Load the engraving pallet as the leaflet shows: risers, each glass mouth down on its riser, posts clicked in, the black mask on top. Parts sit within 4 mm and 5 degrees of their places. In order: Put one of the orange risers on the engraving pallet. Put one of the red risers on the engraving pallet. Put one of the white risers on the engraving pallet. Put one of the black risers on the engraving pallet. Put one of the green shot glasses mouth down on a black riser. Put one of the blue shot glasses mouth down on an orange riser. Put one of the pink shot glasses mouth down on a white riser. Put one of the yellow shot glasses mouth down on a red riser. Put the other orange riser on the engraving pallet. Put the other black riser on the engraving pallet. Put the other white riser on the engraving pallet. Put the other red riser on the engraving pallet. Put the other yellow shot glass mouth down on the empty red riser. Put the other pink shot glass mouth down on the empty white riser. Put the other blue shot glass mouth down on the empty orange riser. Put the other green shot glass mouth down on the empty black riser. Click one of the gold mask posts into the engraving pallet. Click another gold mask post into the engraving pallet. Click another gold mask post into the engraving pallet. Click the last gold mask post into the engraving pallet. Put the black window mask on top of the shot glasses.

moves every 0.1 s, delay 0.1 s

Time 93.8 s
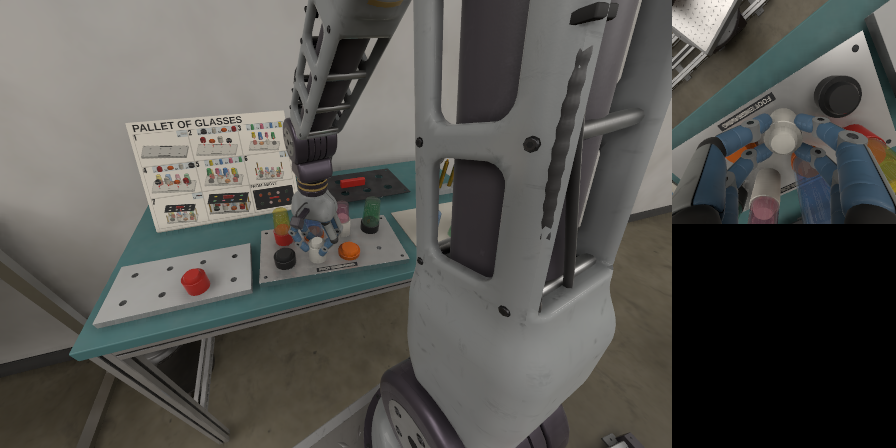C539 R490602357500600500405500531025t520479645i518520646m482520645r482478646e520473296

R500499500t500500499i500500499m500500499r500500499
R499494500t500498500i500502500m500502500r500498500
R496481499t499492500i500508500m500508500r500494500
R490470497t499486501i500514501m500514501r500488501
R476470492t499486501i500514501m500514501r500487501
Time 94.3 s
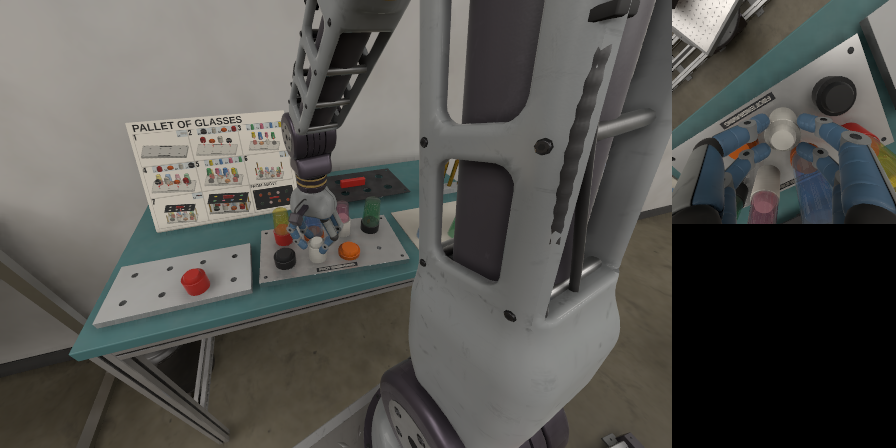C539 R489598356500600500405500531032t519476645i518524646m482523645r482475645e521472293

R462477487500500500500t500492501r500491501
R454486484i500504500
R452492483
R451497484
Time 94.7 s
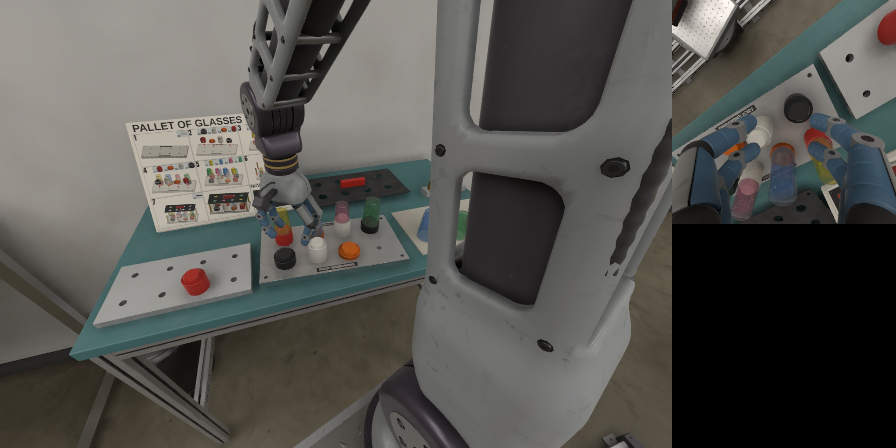C539 R474588351500600500405500531058t519463646i518537647m482537646r482463646e520471288

R451499483
R451501483
R451501483
R451502484
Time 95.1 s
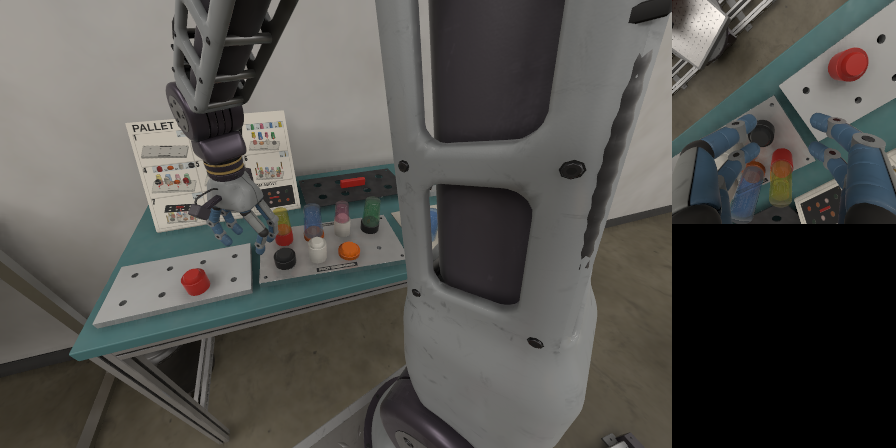C539 R453587344501600500405501531059t519462647i518537647m482537646r482463647e511473290

R452504484
R454510485
R458516486
R473518491
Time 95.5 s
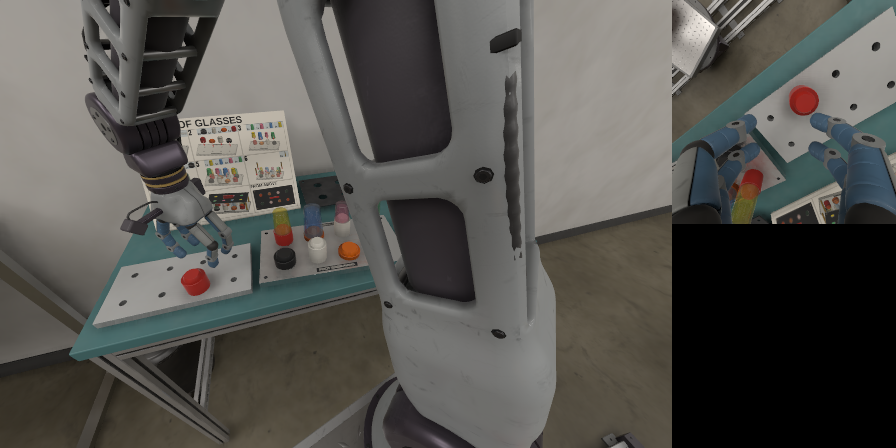C539 R432589337501600500405501531059t519462647i518537647m482537646r482463647e499477292

R489517496
R498512499
R499507500
R500503500
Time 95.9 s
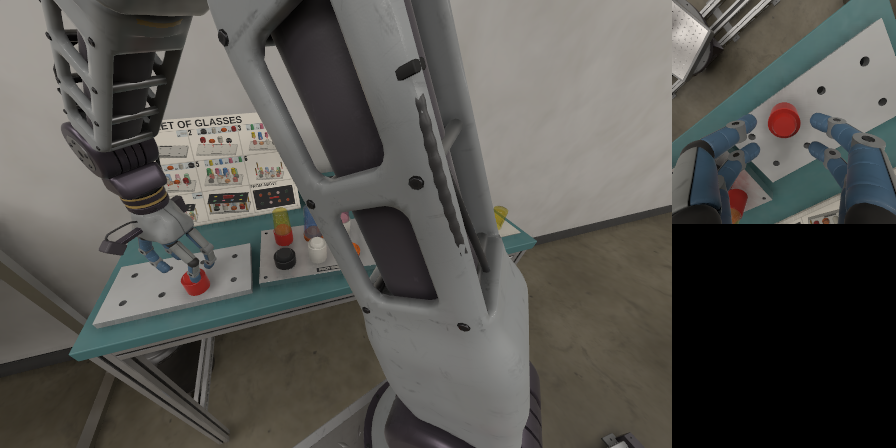C539 R425596334500600500405500531059t519462647i518537647m482537646r482463647e492480294

hold
hold
hold
R501507500t500503500i500497500m500497500r500503500
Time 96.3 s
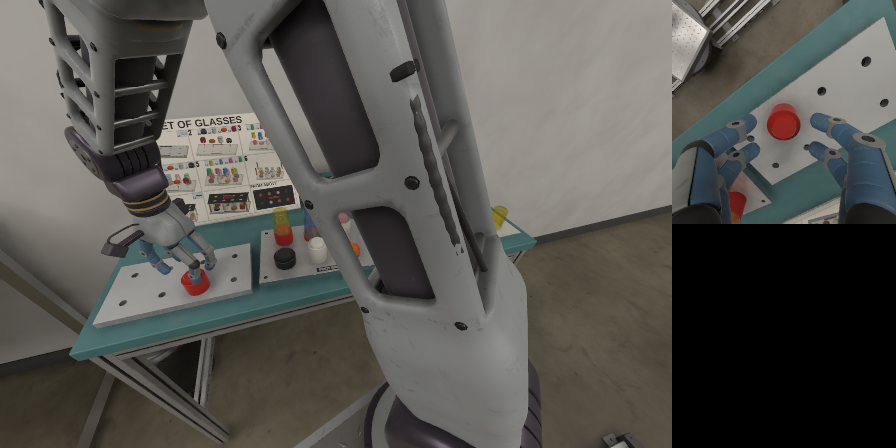C539 R425597334500600500405500531059t519462647i518537647m482537646r482463647e492481295

R501514500t500507500i500493500m500493500r500507500
R500517501t500510500i500490500m500490500r500510500
R500516500t500511500i500489500m500489500r500511500
R500512500t500504499i500494499m500495499r500506499
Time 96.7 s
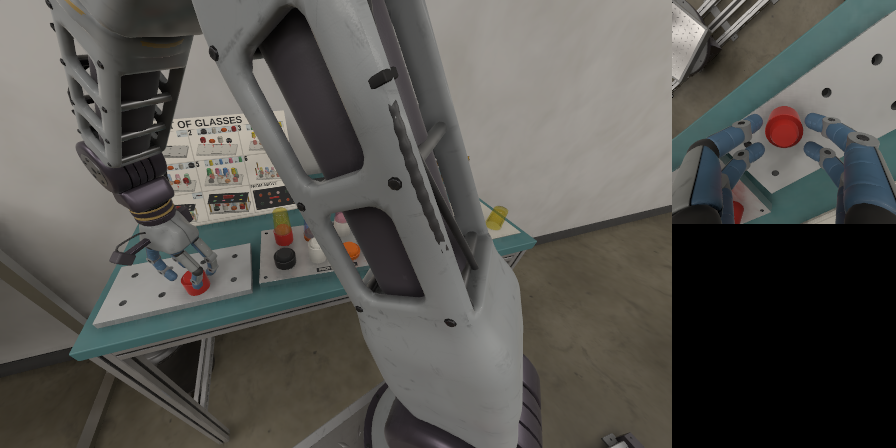C539 R425602335500600500405500531043t519471647i518530647m482529646r482470647e490482296

R500507500t500515495i500478493m500479493r500522493
R500504500t500502500i500498500m500499500r500502500
Rt500504500i500493499m500495500r500507499
Rt499517494i500475490m500477491r500525490
Rt499529486i500459478m500460479r500541478
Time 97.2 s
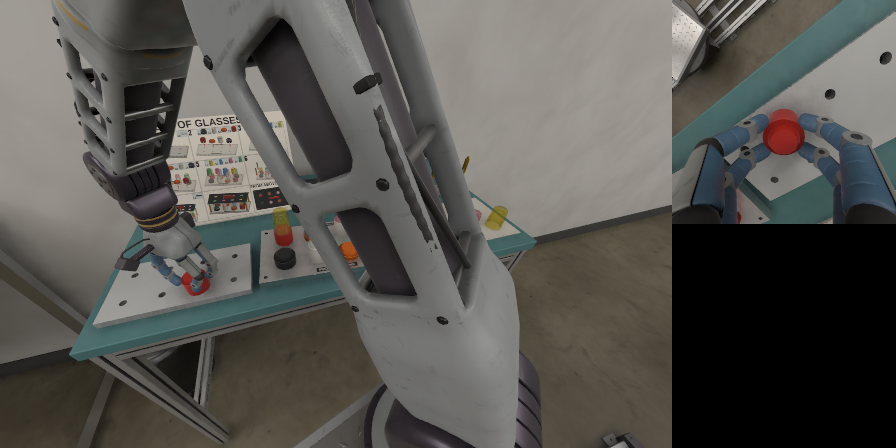C539 R425605335500600500405500531031t519476646i518524646m482523646r482477646e488483297

R500501500t499527487m500462480r500539479
R500495500t499524489i500464482m500466483r500535482
R501487500t499522490i500467484m500468485r500533484
R505474501t499521491i500469485m500470486r500531485
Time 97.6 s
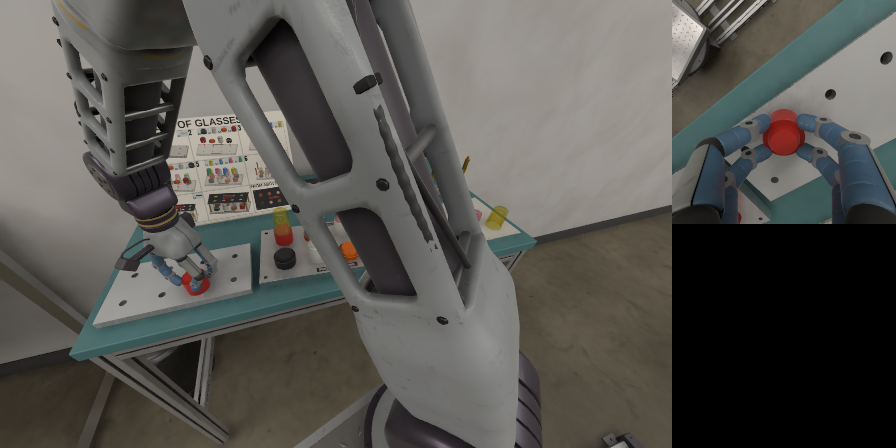C539 R425604334500600500405500531027t519479645i518522645m482521645r482479645e488483297

R511465503t499520492i500470486m500471487r500530486
R525466507i500470487m500472488r500529487
R538474512t499519492
R546482514i500471487
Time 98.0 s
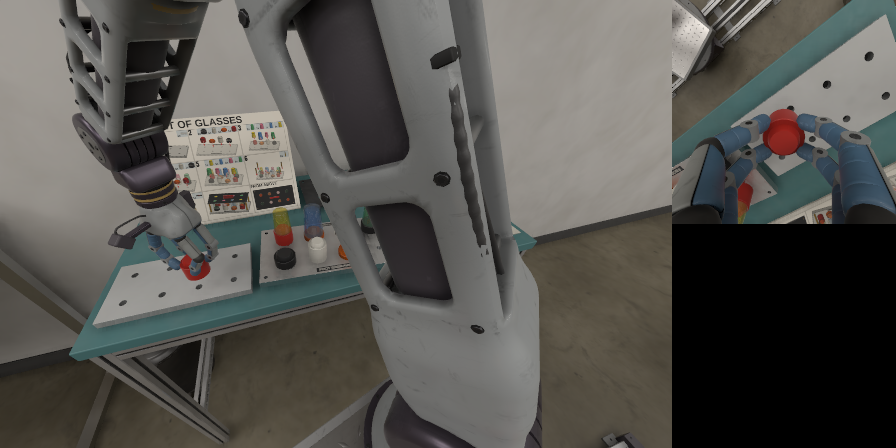C539 R431592336500600500405500531027t519479645i518522645m482521645r482479645e498478293

R549488514
R550492514
R550494514t499518493m500473489r500528488
R550495514
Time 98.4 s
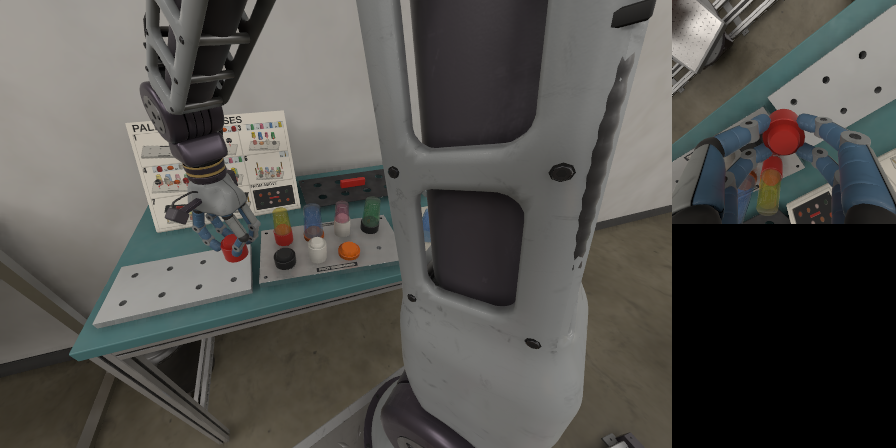C539 R451586342499600500405500531027t519479645i518522645m482521645r482479645e512473289

R550495515
R550496515
R550496514
R550495514i500472488
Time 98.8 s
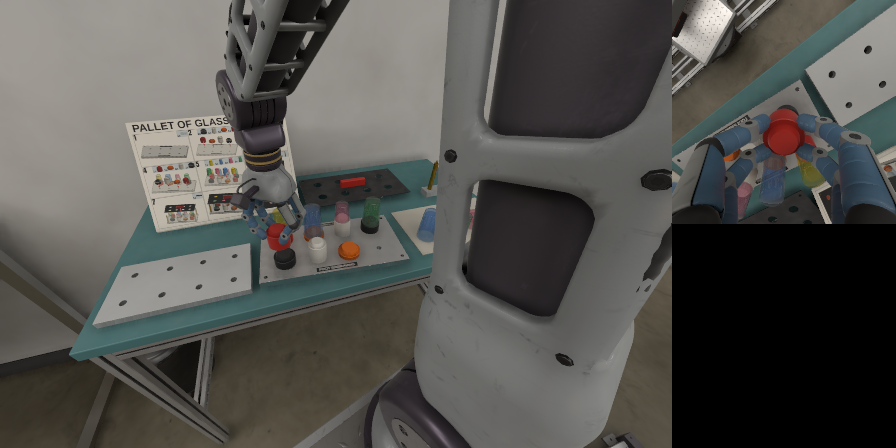C539 R473584349499600500405499531027t519478645i518522645m482521645r482479645e522471285

R550495515
R550495515
R550496515r500527488
R550498515
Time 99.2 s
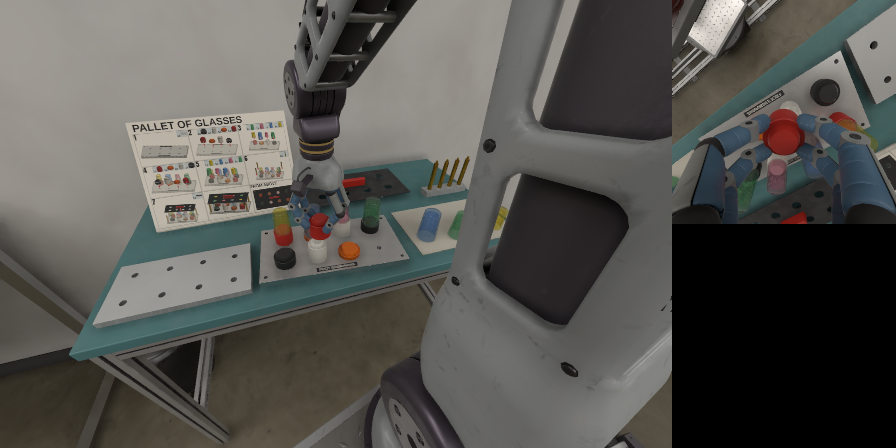C539 R495582355499600500405499531027t519478645i518522645m482521645r482479645e528470281

R550501515
R549507515
R546515514
R537528511
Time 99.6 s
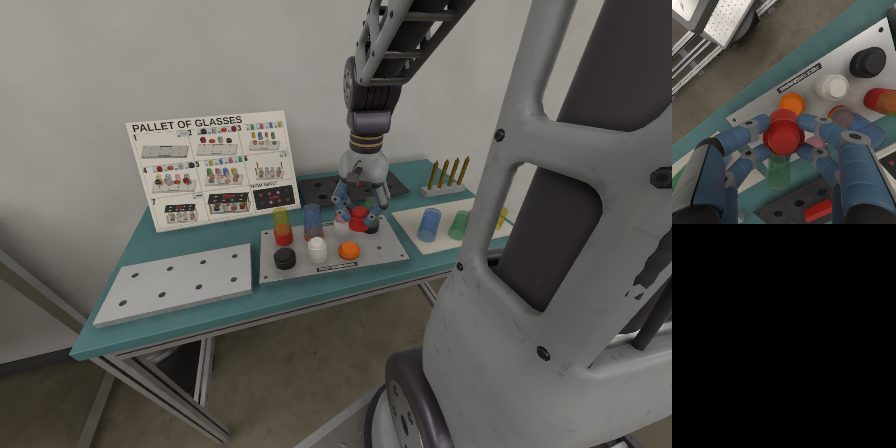C539 R517582361499600500405499531027t519478645i518522645m482521645r482478645e531470282

R527537508
R514534506
R505524502
R501514501
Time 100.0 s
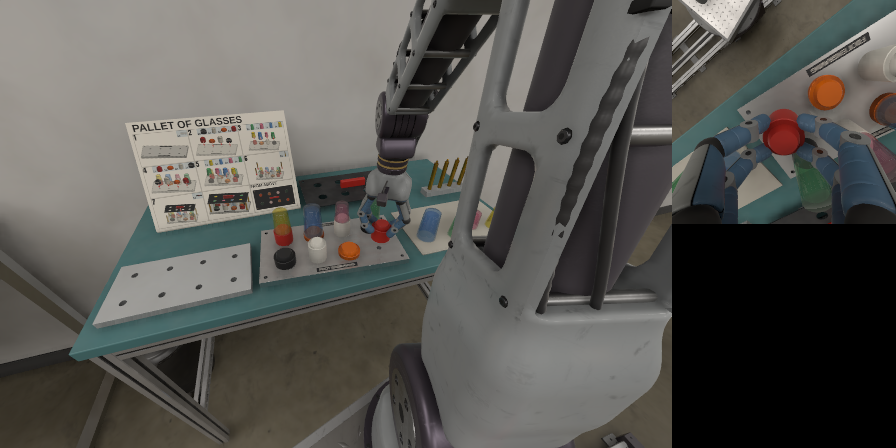C539 R529596364499600499405500531027t519478645i518522645m482521645r482478645e532472293

R500507500
R499503500
hold
R500500500
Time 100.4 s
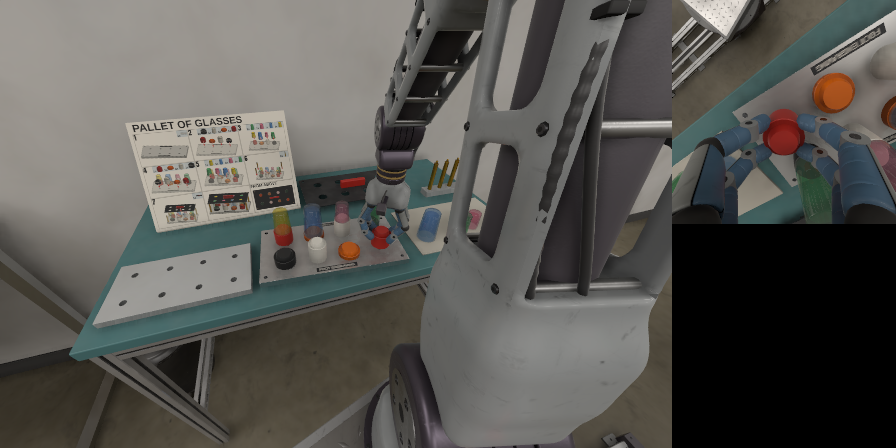C539 R529600365500600500405500531027t519478645i518522645m482521645r482478645e532472296

hold
hold
R500505500
R500510500
R499511501
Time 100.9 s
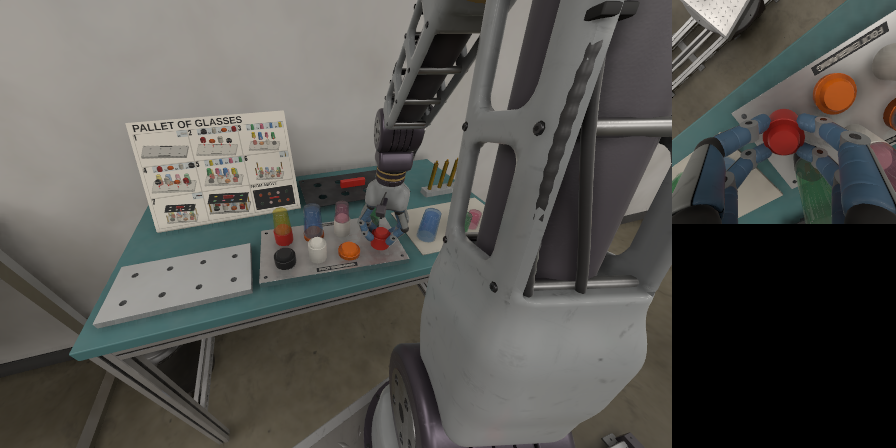C539 R529602365500600500405500531027t519478645i518522645m482521645r482478645e532473297

R500508500
R500505500
hold
hold
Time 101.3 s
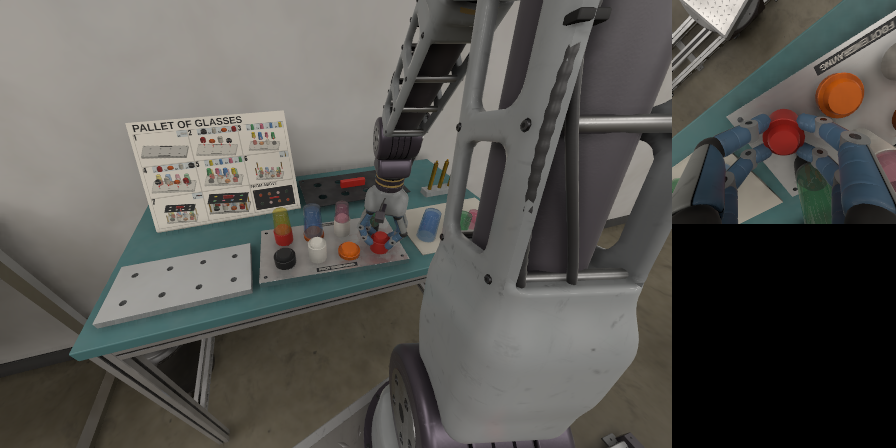C539 R529604365500600500405500531028t519478645i518522645m482521645r482478645e532473300

Rt499509497i500485495m500486495r500514495
R500499500t500500499i500499500m500499500r500501500
Rt500499500i500501500m500501500r500500501
R500499500r500501500
R500496500m500501500r500500499
R500490500t500499500i500500499r500500499
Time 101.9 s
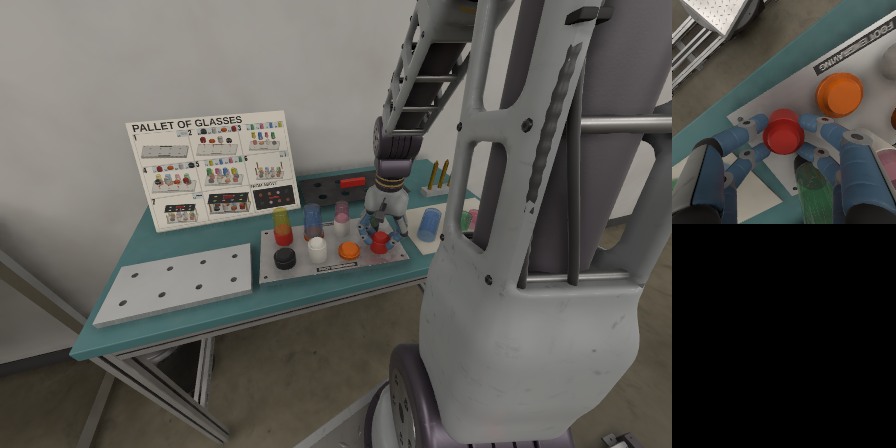C539 R529604365500600500405500531032t519476646i518524646m482523646r482476646e532473299

R500474500t500496500i500504500m500504500r500496500
R500459500t500496500i500504500r500496500
R500455500
R500462500t499498500i500502500m500503500r500498500
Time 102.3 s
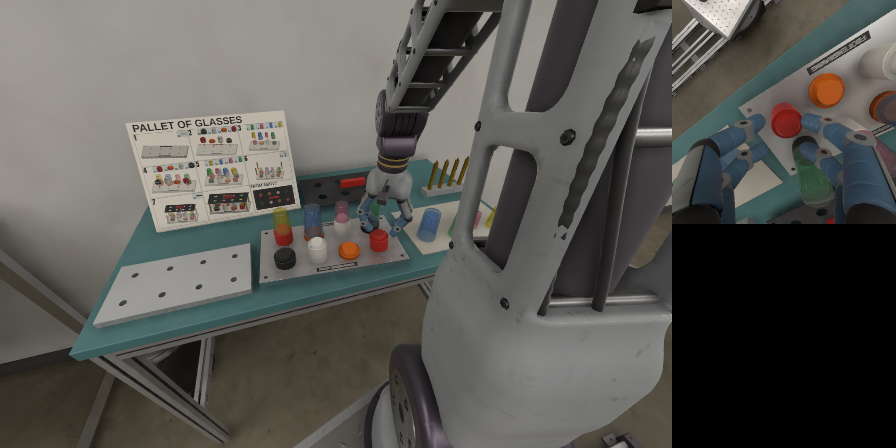C539 R529591365500600500405500531039t519472646i518527646m482527646r482473646e532471291

R500477500i500502501m500503501r500498501
Rt499499501i500502501
Rt500499501
Rr500499500
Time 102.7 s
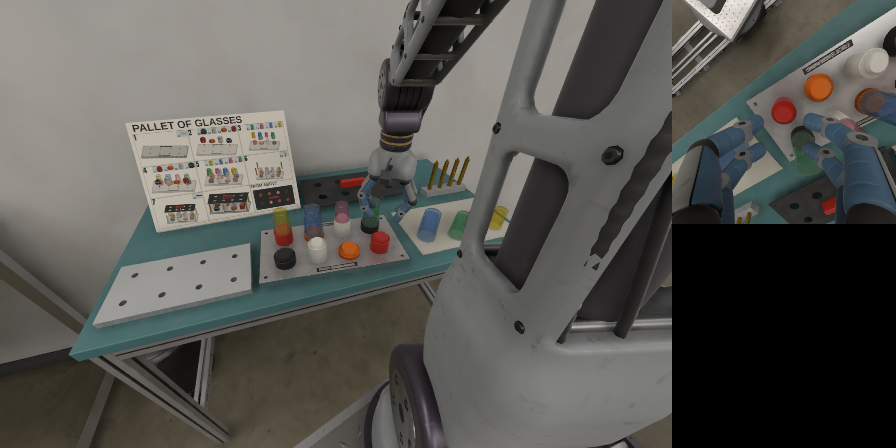C539 R529583365500600500405500531044t518470646i518530646m482530647r482470646e532470284

hold
B498491500
B494477500
B490464500
B490461500
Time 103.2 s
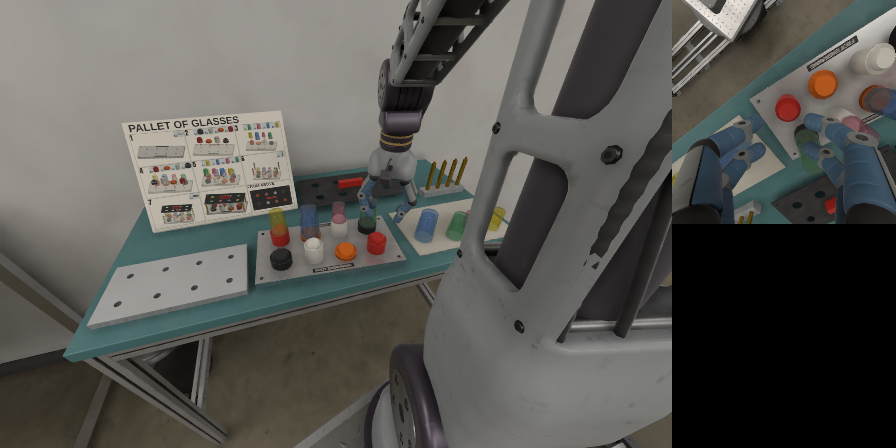C539 R529583365500600500405500531044t519470647i518530646m482530647r482470646e532470285

B492469500
B496484500
hold
hold
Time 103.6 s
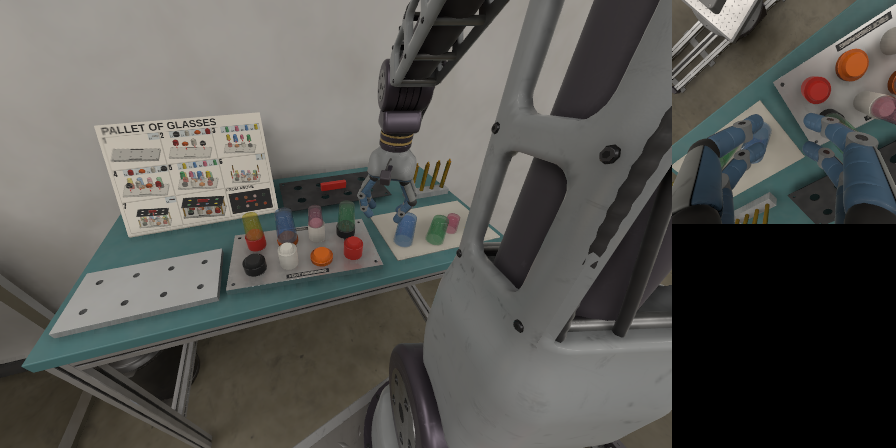C539 R529583365500600500405500531044t519470647i518530646m482530647r482470646e532470285

hold
hold
hold
R512500503500504500500t500501500r500501500
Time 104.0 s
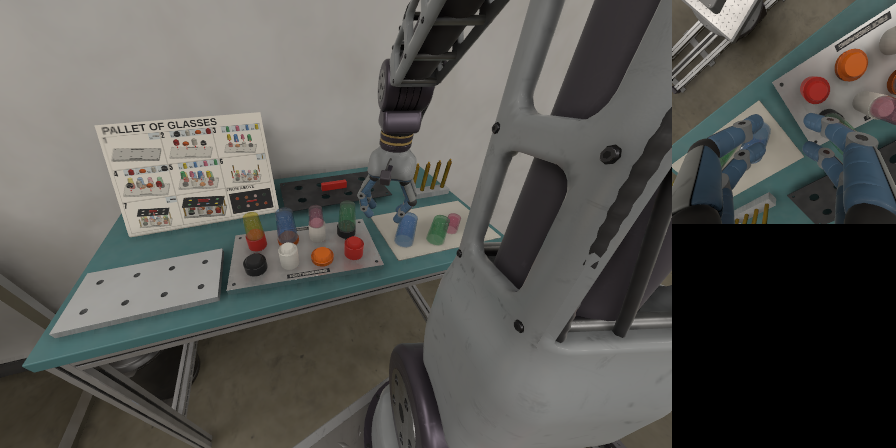C539 R529583365500600500405500531044t519470647i518530646m482530647r482470646e532470285

R525501507500508500500
R538502511500511500500
R546502514500514500500
R550501515500516500500
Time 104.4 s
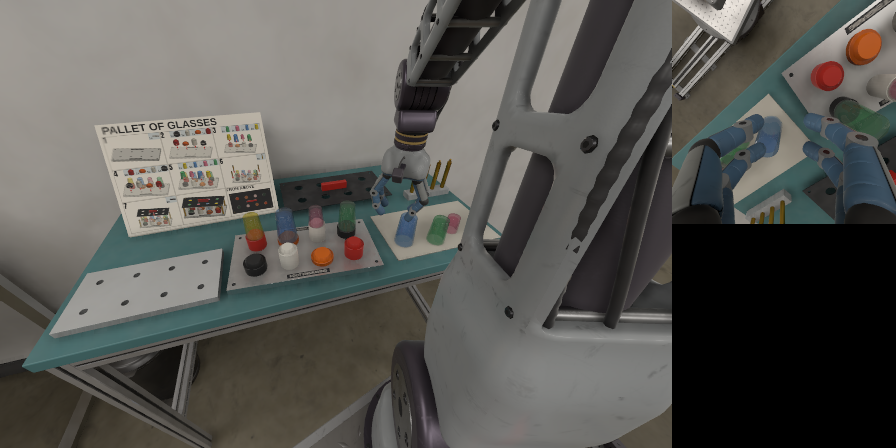C539 R539583367500600500408500540043t519471647i518530646m482530647r482470646e534471288

R551502515500516499500
R551502515500516499500
R550502515500516499500
R550501514500516499500
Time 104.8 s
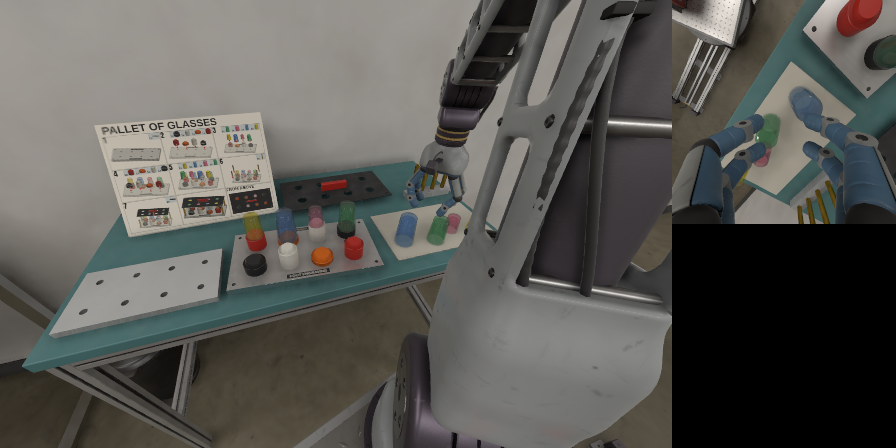C539 R561584374499600500421500561043t519471647i518530646m482530647r482470646e540473296

R551502514500516499500
R551504515501516499500
R550506515501515499500
R548511514500515499500
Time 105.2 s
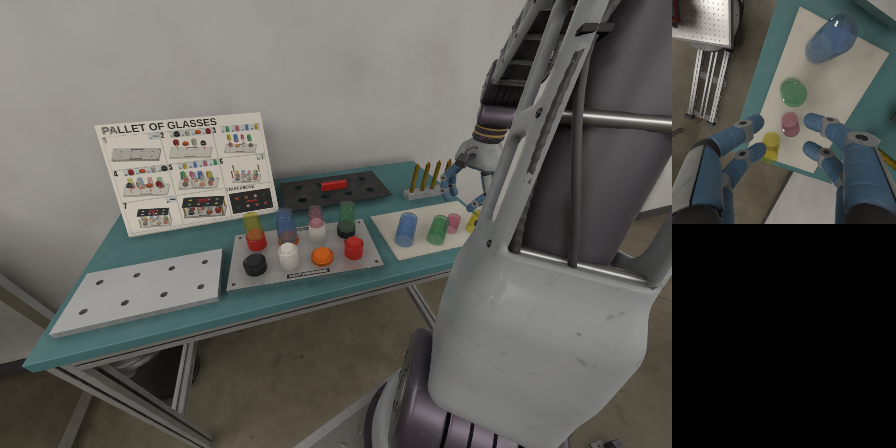C539 R583585381499600500438500578043t519471647i518530646m482530647r482470646e549476305

R543516513500514499500
R528519508500509500500
R512518503
R503513501500501499500
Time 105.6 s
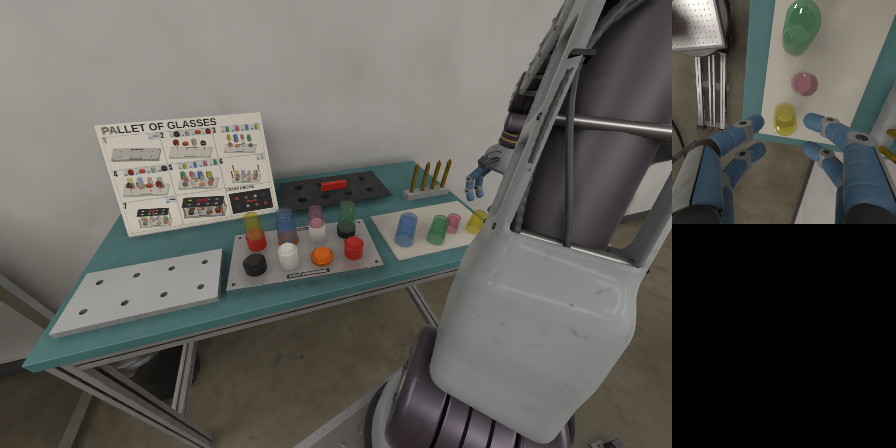C539 R600591386499600500454500589043t519471647i518530646m482530647r482470646e559483314

R500507501
R499503500
R500501500
hold
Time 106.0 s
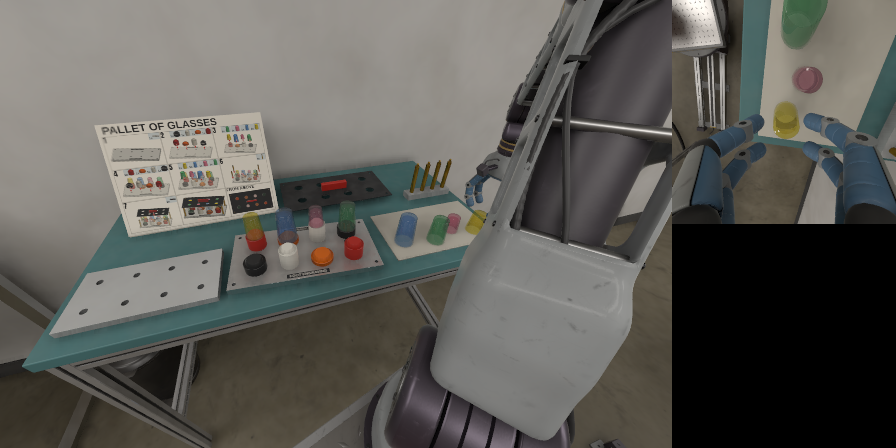C539 R601595386500600499455500589043t519471647i518530646m482530647r482470646e560484316

R500500500
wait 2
R499506502t500502500i500498500m500498500r500501500
R499513503t500505500i500495500m500495500r500505500
R499516502t500505500
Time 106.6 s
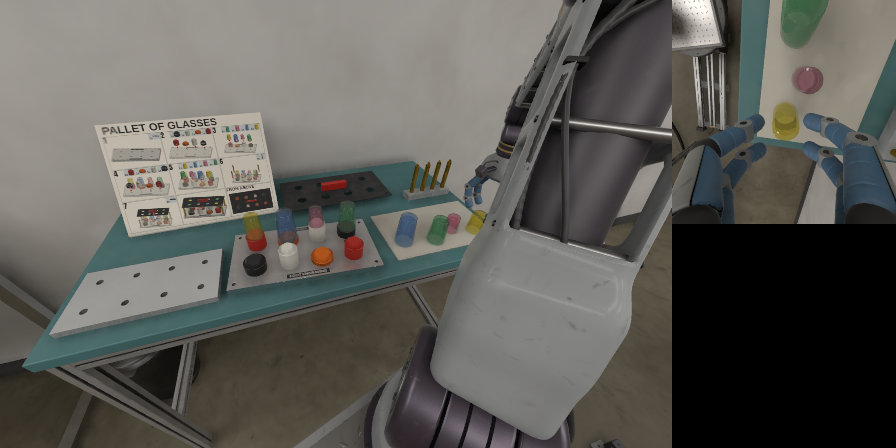C539 R601597386500600500455500589041t519472647i518529646m482529647r482471646e560484317

R500515501t500504500i500495500m500495500r500505500
R500513500t500503499i500496499m500495499r500504499
R500508500t500513496i500481494m500481494r500518494
R500504500t500501500i500499500m500499500r500501500
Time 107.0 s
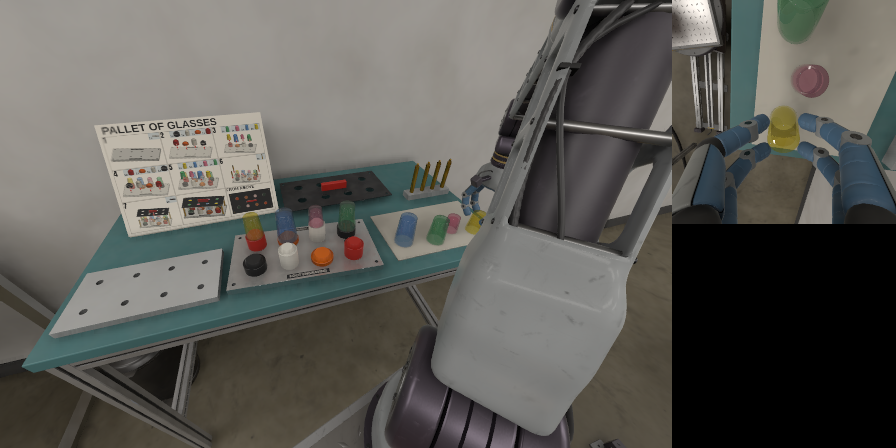C539 R601603387500600500455500589029t519478646i518523646m482522646r482478646e562486320

Rt500506499i500491498m500491498r500509498
Rt500495502i500507503m500507503r500493503
Rt500494502i500507503m500508503r500493503
Rt500502500i500497500m500497500r500503500
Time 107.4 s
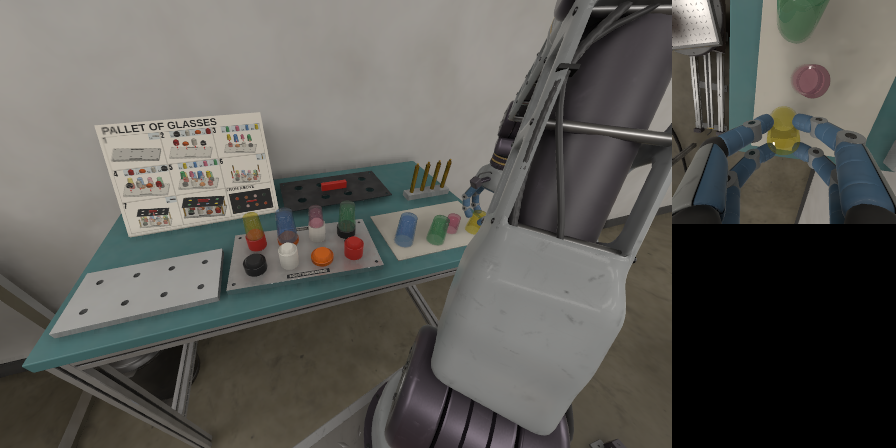C539 R601604387500600500455500589023t519480646i518519646m482519646r482481646e562486320

Rt500519493i500473489m500473489r500526489
Rt500531484i500458475m500457475r500542476
Rt500503499i500494498m500495498r500506498
Rt499513495i500478490m500479491r500523490
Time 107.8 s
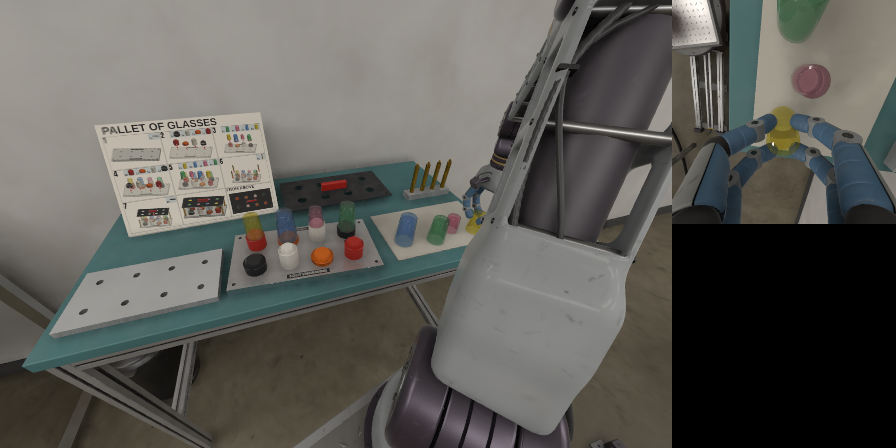C539 R601604387500600500455500589013t520486644i518515645m482513645r482485645e562486320

Rt498524488i500464478m500466479r500536478
R500497500t499525486i500463477m500464478r500537477
R500487500t499522488i500465480m500467480r500535480
R499475499t498519490i500468482m500470482r500531482
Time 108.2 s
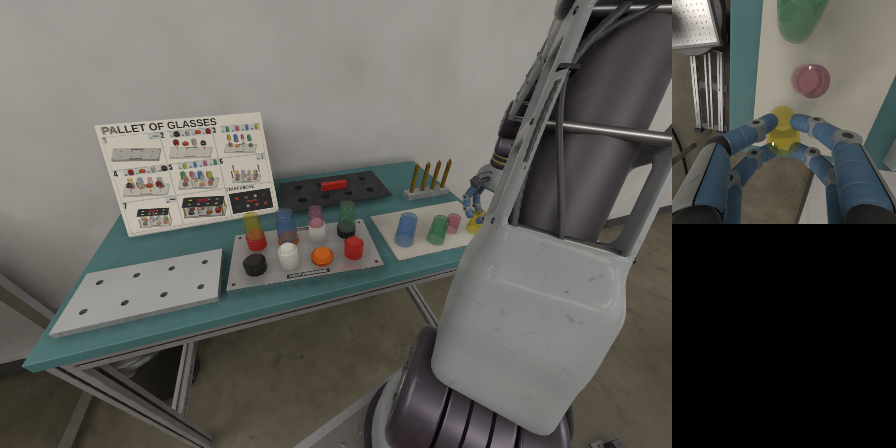C539 R601603387500600500455500589012t520487644i518515645m482513645r482485645e562486320

R493463497t498517492i500470484m500471484r500530484
R484457496500501500500t498516493i500471485m500473485r500528486
R473460493500503500500i500472485
R463469489500503500500t498515493i500473486m500474486r500527487
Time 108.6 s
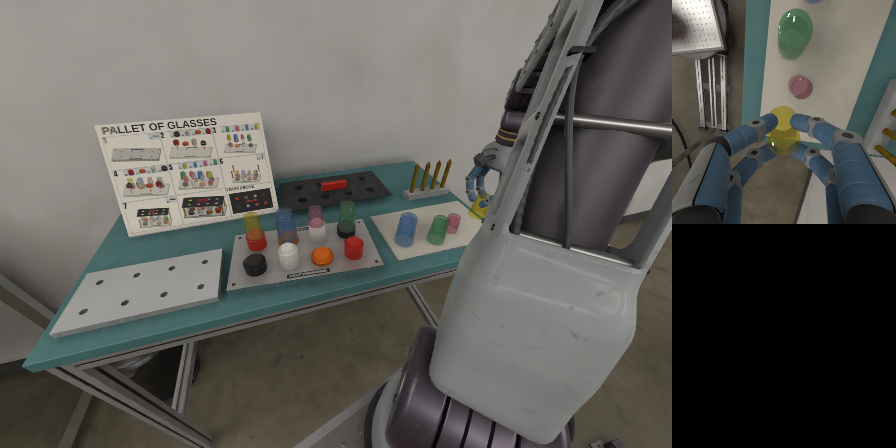C539 R596587385500600500456500590013t520486645i518515645m482513645r482485645e557481313

R456479487500503500500i500474487m500476487r500526487
R452487486500504501500t498514494i501475488m501477488r501525488
R450494486500505501500r501524488
R450497485500504501500t498513494i501476488
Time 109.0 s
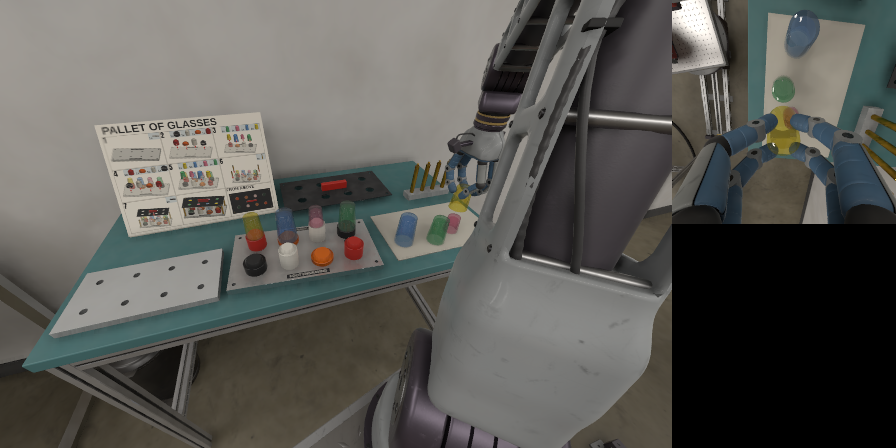C539 R576579380500600500461500592013t520486645i518515645m482513645r482485645e546475302

R450499485500504501500i501476489m501478489r501523489
R451498485500504500500i501477489m501479489r501523489
R450498486499504500500i501477489m501479489r501522489
R450498486499504501500
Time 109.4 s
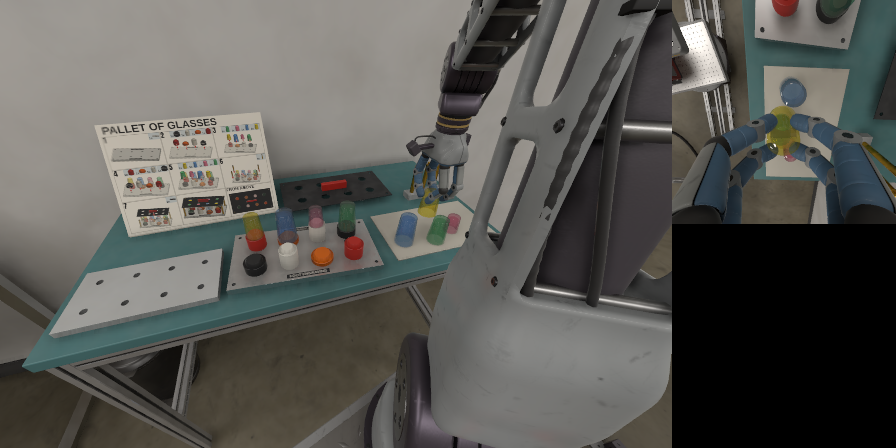C539 R555578373501600500467500594013t519486645i518515645m482513645r482485645e538472292

R450499485500504501500
R450499485500505501500
R450501486500505501500
R451503486500504501500
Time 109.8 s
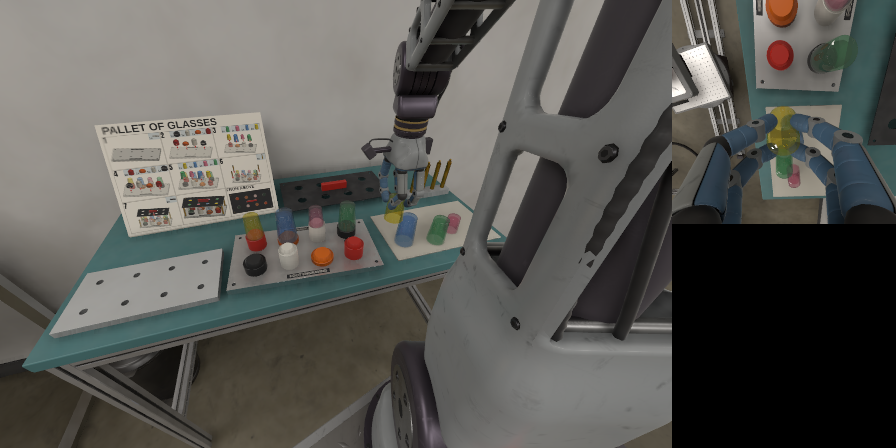C539 R533578367501600500474500596013t519486645i518515645m482513645r482485645e533470284

R452508486500504501500
R457513488500503501500
R472517492499502501500
R488517497
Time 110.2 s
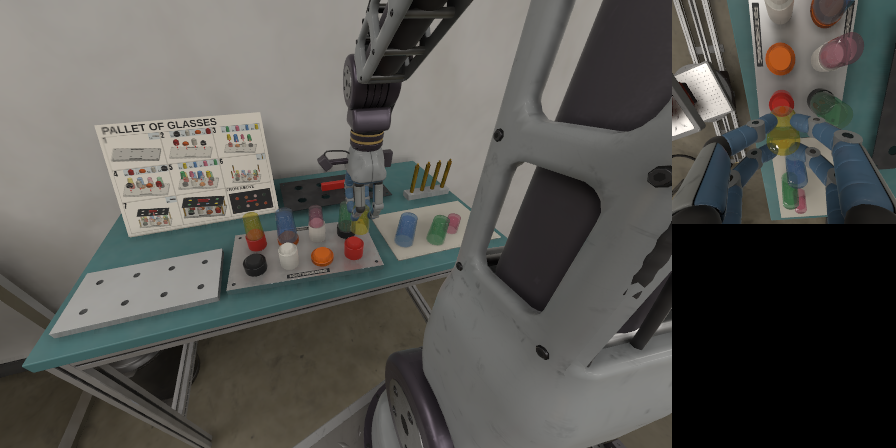C539 R513582361501600500478500598013t519486645i518515645m482513645r482485645e531470282

R497513499
R499507500
R500503501t498512494i501477489m501479489r501522489
Ri501477489m501479489r501522489
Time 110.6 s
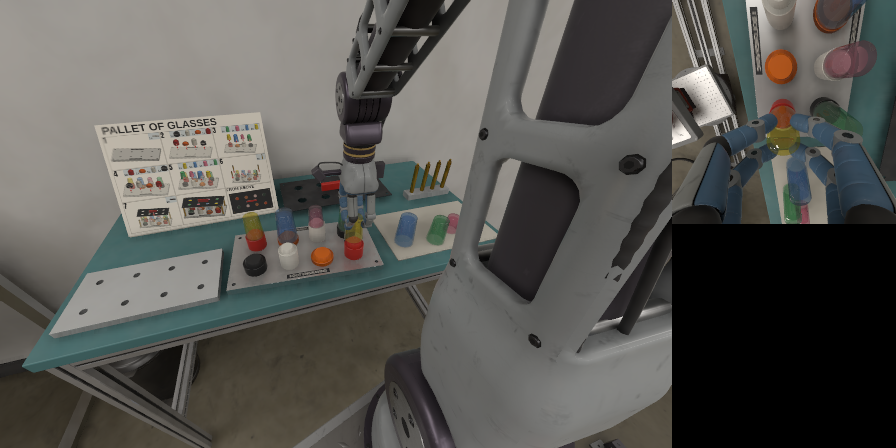C539 R512587360500600500479500598013t519486645i518515645m482513645r482485645e529470285

R500500500i501477489m501479489r501523489
Rt499515494i501474487m501476488r501526487
Rt499516493i501472486m501474486r501528486
Ri501472485m501474486r501527486
R501500500i501474487m501475487r501526487
R502502500t498514493i501475487m501476487r501525487
R502503499t498514494i501475488m501477488r501525488
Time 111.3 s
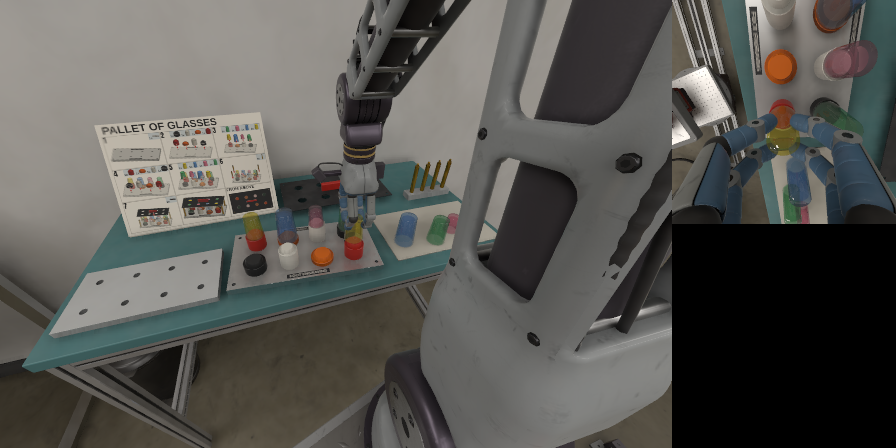C539 R512587360500600500479500598013t520486645i518515645m482513645r482485645e529470285

R501505499i501476488m501477488r501524488
R501507499i502476488m502477488r502524488
R500509500i502476488m502477488r502524488
R500509500t498513494i502476488m502478488r502524488
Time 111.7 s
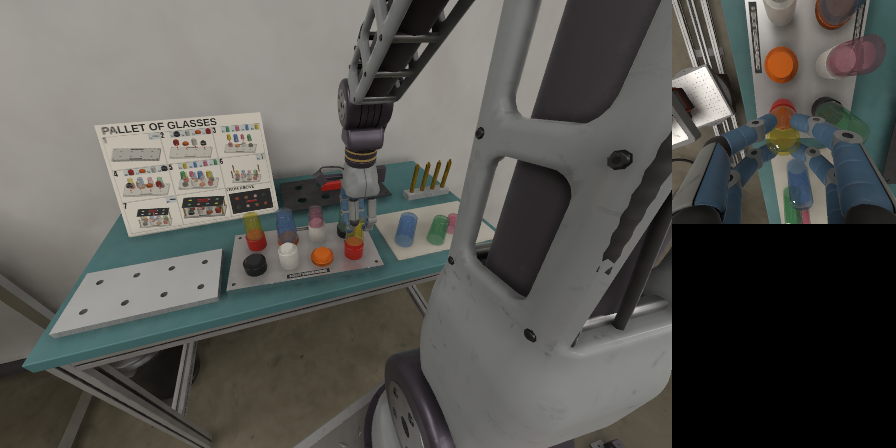C539 R512589360500600500479500598013t519486645i518515645m482513645r482485645e529470286

R500506500i502476488m502478488r502524488
R500502500i502476489m502478489r502524489
Rt498514494i502476488m502477488r502525488
Ri502475488m502477488r502525488
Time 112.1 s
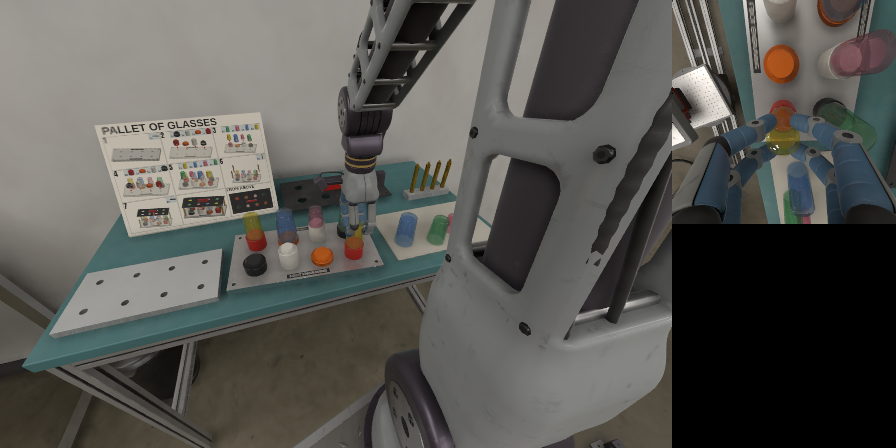C539 R512591360500600500479500598013t519485645i518515645m482513645r482485645e529471288

Rt499511496i501481492m501482492r501519492
R500501500t500504499i500493498m500494498r500507498
Rt500499500i500501500m500501500r500499500
hold
R500500500i500501500m500501500
R500498500t500499500i500501500r500499500
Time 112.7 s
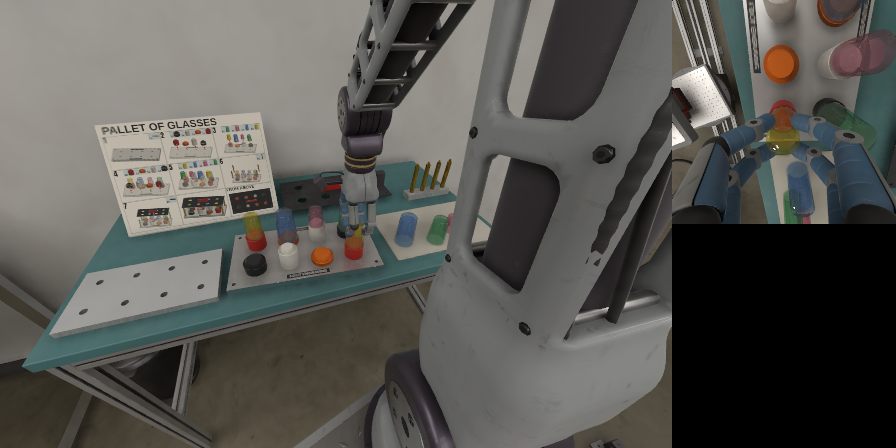C539 R512591360500600500479500598017t520484645i518516645m482515645r482483645e529471288

R501495500t499497500i500503500m500503500r500497500
R503482501t499492500i500508500m500509500r500492500
R508470503t499488500i500512500m500513500r500489500
R523474509t499491501i500508501m500510501r500492501
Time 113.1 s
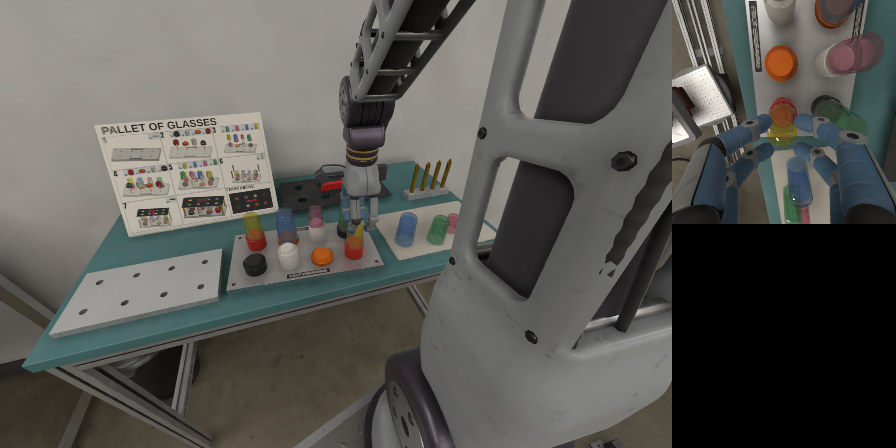C539 R513586361500600500479500598028t519478646i518522646m482521646r482478646e530470285

R539486515t500497501m500505501r500496501
R547495518m500501501
R549499518
R549503518
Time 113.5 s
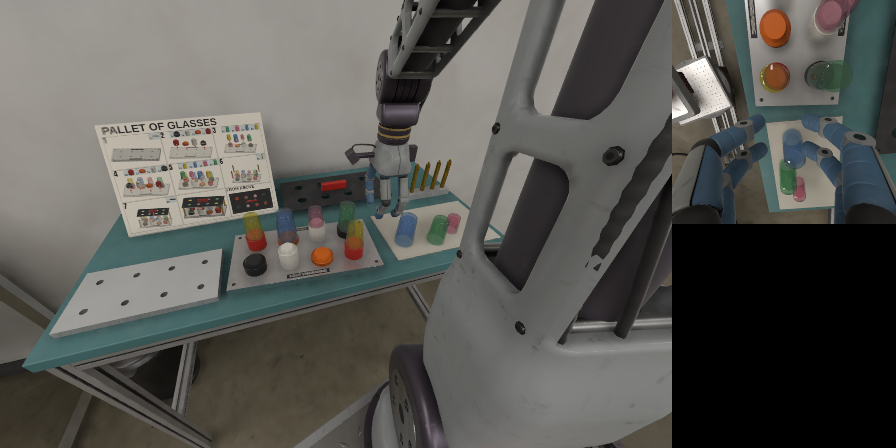C539 R530580367499600500479500598040t519472647i518528647m482528647r482472646e532470284

R549504518
R549504519
R549504518
R548505518
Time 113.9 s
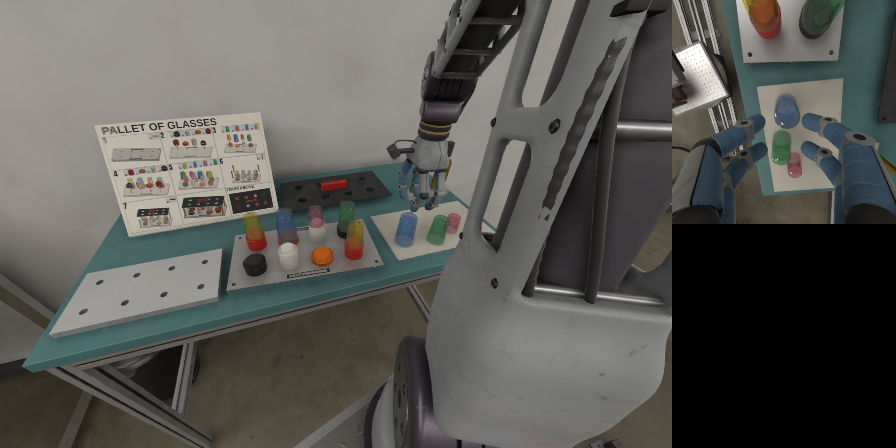C539 R551582375499600499479500598040t519472647i518528647m482528647r482472647e537472293

R548507518
R548510518
R546514517
R540523515
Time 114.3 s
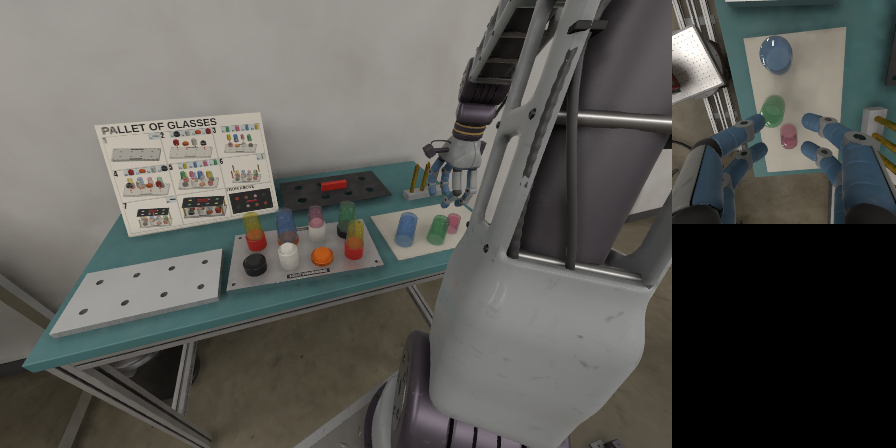C539 R572585383499600499479500598040t519472647i518528647m482528647r482472647e544475304

R532530512501500499500
R519528507
R507521503
R501513501
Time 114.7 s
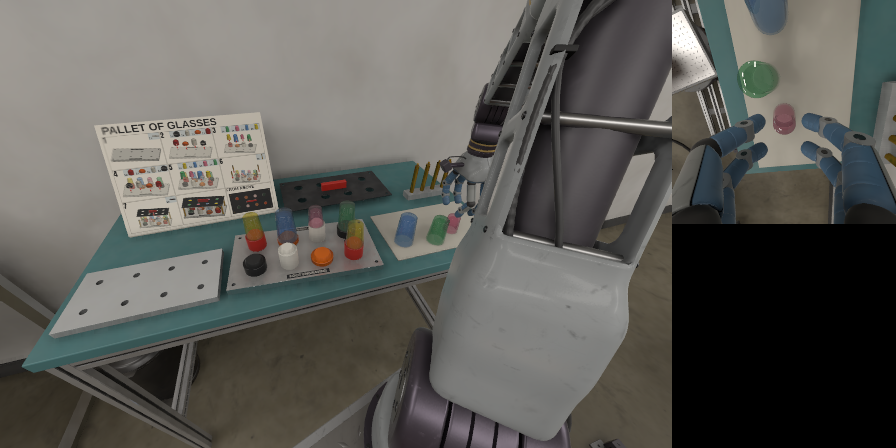C539 R584596387499600500479500598040t519472647i518528647m482528647r482472647e553481314

R499507500
hold
R500501500
hold
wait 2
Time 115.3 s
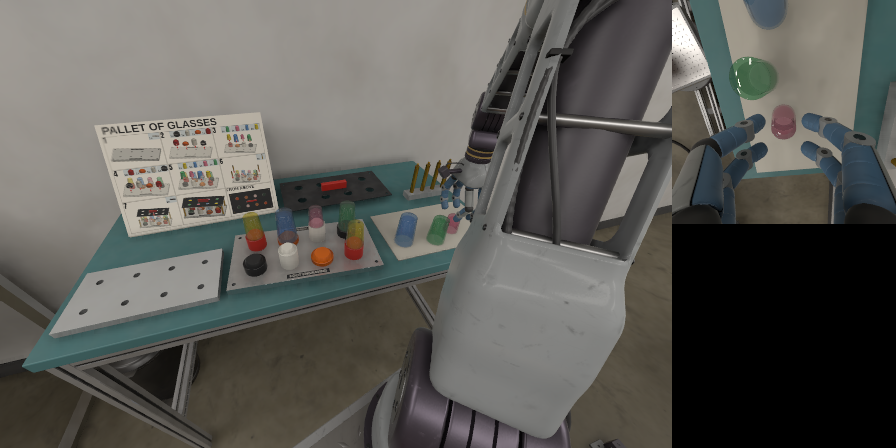C539 R584599387500600500479500598040t519472647i518528647m482528647r482472647e553482316

R500509500t500504500i500497500m500496500r500503500
R500518500t500507500i500493500m500492500r500507500
R500518500t500509500i500490500m500490500r500510500
R500512500t500507500i500489500m500494500r500511500
